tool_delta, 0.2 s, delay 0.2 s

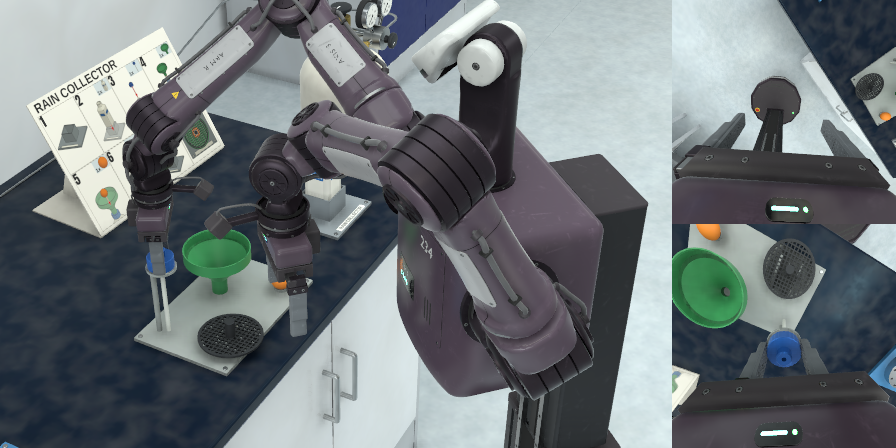R -310 1142 1548, 0 100 0, 2 0 -100, 46. L -74 939 1179, 0 100 0, -29 0 96, 110. Base. Camera 1319, 0 57 82, 100 1 0

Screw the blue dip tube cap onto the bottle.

R499500483500500497492 L500500500500500500500 B500500500
